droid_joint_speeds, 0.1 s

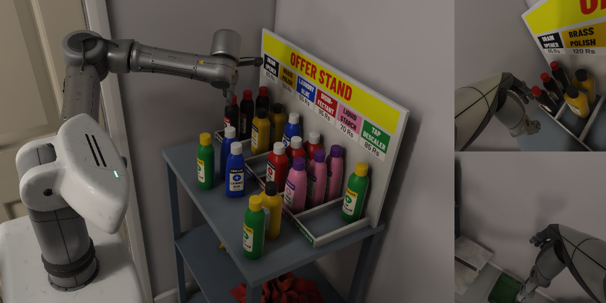R joints 16 127 16 104 120 -74 26, 488 -464 436, 0 0 -100, 100 0 0, 104, tips 9 -10 133, 25 112 135, 7 113 135, -11 113 131. L joints 107 96 -104 110 71 -89 102, 586 574 222, 1 2 -100, -38 -92 -3, 47, tips 13 -19 134, 26 -82 135, 7 -82 135, -11 -44 70. Torso joints 653. Base. Camera 68 -439 826, 37 73 -58, 89 -45 0

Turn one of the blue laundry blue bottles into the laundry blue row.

[0.01, 0.00, 0.00, 0.00, 0.00, 0.00, 0.00, 0.00, 0.000, 0.000, 0.000, 0.000, 0.000, 0.000, 0.000, 0.000, 0.000, 0.000, 0.000, 0.000, -0.03, 0.32, 0.15, 0.77, -0.08, 0.29, -0.34, 0.55, 0.000, 0.000, 0.000, 0.000, 0.000, 0.000, 0.000, 0.000, 0.000, 0.000, 0.000, 0.000, 0.000, 0.000, 0.000, 0.00]
